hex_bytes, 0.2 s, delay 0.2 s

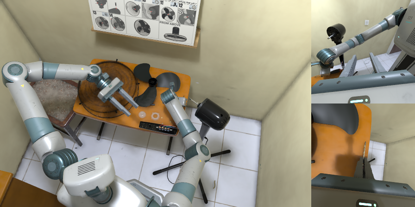R 109 1575 748, 31 92 24, 94 -25 -24, 4. L -152 1254 577, 72 34 -60, -55 -24 -80, 52. Base. Camera 2259, -3 90 44, 100 3 0

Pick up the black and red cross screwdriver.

86476E6A57618077BFFF780080080080080080097E800800800
